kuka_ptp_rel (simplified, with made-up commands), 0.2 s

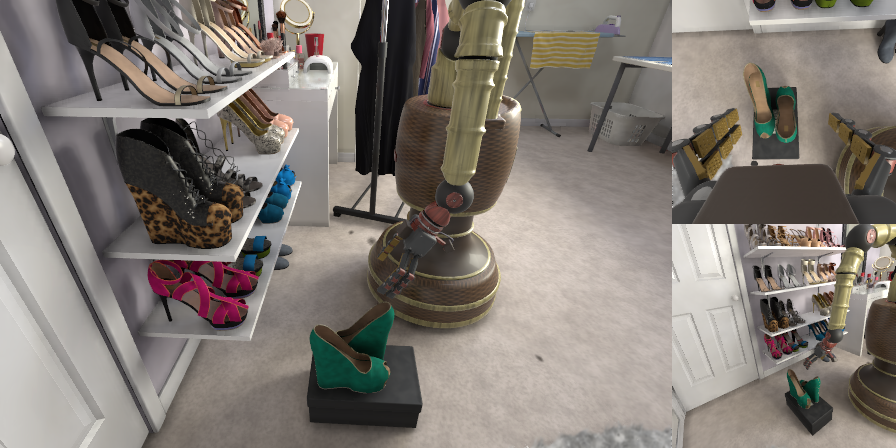R joints -80 47 41 82 94 -31 -18, 267 503 446, 53 2 -85, 2 -100 -1, 132. Torso joints 36. Camera 350 1226 1039, 4 -85 -52, -100 -5 0

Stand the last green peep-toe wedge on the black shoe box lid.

END
